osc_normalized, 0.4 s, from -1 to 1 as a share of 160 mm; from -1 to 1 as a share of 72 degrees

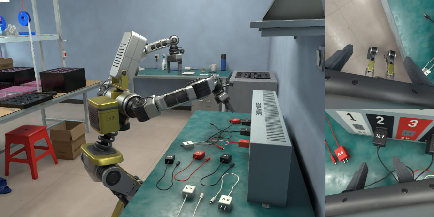R 606 -284 147, 49 -28 -83, -50 -87 0, 54. L 497 123 331, 0 0 -100, 0 -100 0, 110. Base. Camera -607 -1383 605, 53 80 -27, 83 -56 -3

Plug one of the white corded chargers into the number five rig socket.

[-0.493, 0.173, 0.228, 0.011, 0.009, 0.318, 0.02, 0.000, 0.000, 0.000, 0.000, 0.000, 0.000, -1.00, 0.000, 0.000, 0.000]
